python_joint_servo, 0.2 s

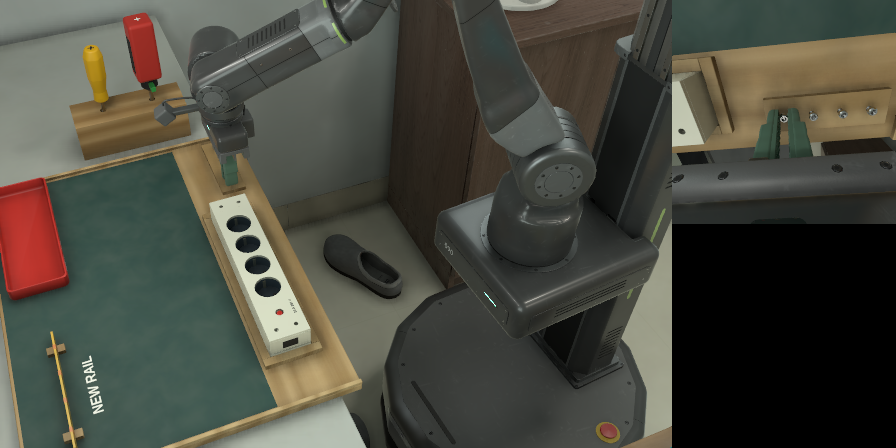R joints 23 36 83 0 61 -18, 499 -256 35, 0 0 -100, -8 -100 0, 8. Torso joints 302. Camera 789 701 910, -32 -63 -71, -89 45 0
arm.servo_j([0.398, 0.631, 1.451, -0.002, 1.059, -0.315])
arm.gripper.move(0.008)
torso.move(0.302)

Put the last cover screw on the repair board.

arm.servo_j([0.396, 0.632, 1.450, -0.002, 1.061, -0.314])
arm.gripper.move(0.019)
